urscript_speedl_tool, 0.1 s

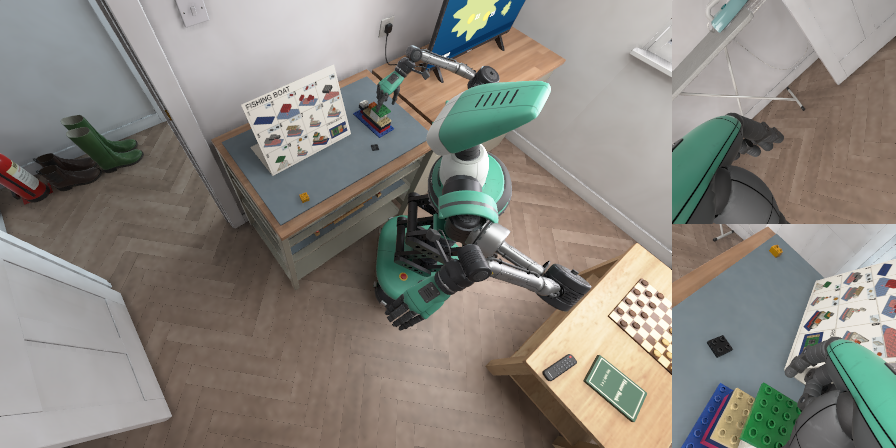R 258 915 1070, -4 100 -3, -80 -5 -60, 55, tips 15 -1 125, 15 95 125, 6 43 74, -10 40 66, -21 39 59. L 223 789 183, 0 100 -1, 86 0 51, 96, tips 15 12 123, 21 -106 124, 4 -106 125, -13 -107 122, -28 -104 102. Base. Camera 1054, 4 88 46, 100 -4 0

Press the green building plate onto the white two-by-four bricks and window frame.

speedl(in_tool([-0.073, 0.003, 0.041, 0.24, 0.01, 0.00]), a=5) # right
rq_move(121) # right
set_thumb([-0.006, 0.043, 0.001]) # right
set_index([-0.009, -0.051, -0.010]) # right
set_middle([0.000, 0.000, 0.000]) # right
set_ring([0.000, 0.000, 0.000]) # right
set_little([0.000, 0.000, 0.000]) # right
speedl(in_tool([0.000, 0.000, 0.000, 0.00, 0.00, 0.00]), a=5) # left
rq_move(0) # left
set_thumb([0.000, 0.000, 0.000]) # left
set_index([0.000, 0.000, 0.000]) # left
set_middle([0.000, 0.000, 0.000]) # left
set_ring([0.000, 0.000, 0.000]) # left
set_little([0.000, 0.000, 0.000]) # left
set_base([0.000, 0.000, 0.00])
